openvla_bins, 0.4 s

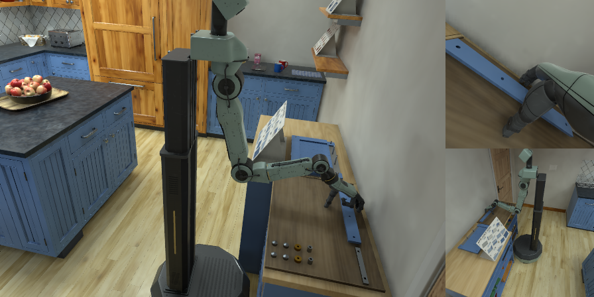R 557 269 1418, 4 89 46, 98 6 -20, 115, tips 19 -13 147, 30 125 149, 8 126 150, -13 48 80. Base. Camera 912, 6 -88 -48

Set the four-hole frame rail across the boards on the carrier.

130 128 128 130 127 130 245 128 131 129 129 121 129 128 125 128 128 128 128 128 128 128
